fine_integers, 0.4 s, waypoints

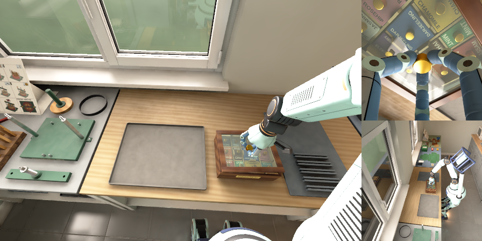R 345 -58 119, 4 2 -100, -34 94 1, 18, tips 0 -16 146, 15 8 146, -16 10 146. Base. Head 3 54. Camera 46 214 709, 58 3 -81, 5 -100 0
34454,-5825,11930,-5341,30568,237,1827,0,-1571,14567,1477,821,14576,-1567,1037,14579,0,0,0,509,9480

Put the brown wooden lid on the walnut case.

34540,-5918,11242,-4623,30685,224,1440,0,966,12999,-1624,-779,12176,1532,-1063,12179,-2,1,0,514,9478
